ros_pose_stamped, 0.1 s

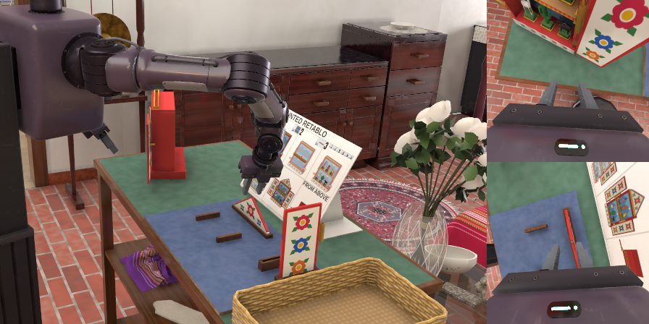R 518 -235 122, 12 41 -90, 91 -40 -6, 32. L 365 268 134, 52 -10 -85, -19 -98 0, 41. Base. Camera -577 -1342 825, 64 67 -37, 74 -68 4
right_pose: {position: {x: 0.5181, y: -0.2352, z: 0.1225}, orientation: {x: -0.821, y: -0.527, z: -0.164, w: 0.144}}
right_gripper: {position: 0.0315}
left_pose: {position: {x: 0.3647, y: 0.2675, z: 0.1338}, orientation: {x: 0.957, y: -0.094, z: 0.274, w: 0.026}}
left_gripper: {position: 0.0409}
base: {forward: 0.0000, left: 0.0000, turn_left: 0.000}

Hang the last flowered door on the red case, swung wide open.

right_pose: {position: {x: 0.5216, y: -0.2516, z: 0.1167}, orientation: {x: -0.782, y: -0.584, z: -0.171, w: 0.135}}
left_pose: {position: {x: 0.3646, y: 0.2676, z: 0.1338}, orientation: {x: 0.957, y: -0.095, z: 0.273, w: 0.026}}
